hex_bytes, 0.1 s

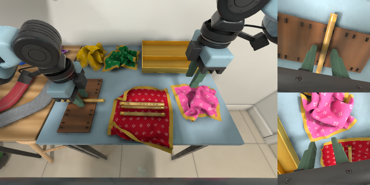R 164 264 242, -1 100 -1, 0 -1 -100, 34. L -197 343 217, 0 100 1, 0 -1 100, 30. Base. Head 0 54. Camera 365, 0 81 58, 100 0 0

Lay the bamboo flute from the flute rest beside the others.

800800800800800800B108007FF8007F38007FFB95800800800800800
